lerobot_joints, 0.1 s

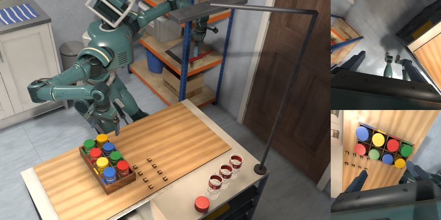R joints 78 111 -61 115 -79 104 -81, 250 -511 240, 1 0 -100, -100 4 -1, 110. L joints 113 53 -99 98 -75 97 -134, 461 264 252, 0 0 -100, 0 -100 0, 110. Torso joints 337. Base. Camera 813 -1416 1292, -23 71 -67, 94 33 4
{"right_j1.pos": 78.1, "right_j2.pos": 111.3, "right_j3.pos": -61.1, "right_j4.pos": 115.3, "right_j5.pos": -78.5, "right_j6.pos": 103.5, "right_j7.pos": -81.2, "right_grip.pos": 100, "left_j1.pos": 112.6, "left_j2.pos": 52.6, "left_j3.pos": -98.7, "left_j4.pos": 98.3, "left_j5.pos": -75.1, "left_j6.pos": 97.2, "left_j7.pos": -134.2, "left_grip.pos": 100, "t1.pos": 336.7, "forward.pos": 0.0, "left.pos": 0.0, "turn_left.pos": 0.0}

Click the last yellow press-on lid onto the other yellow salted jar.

{"done": true}
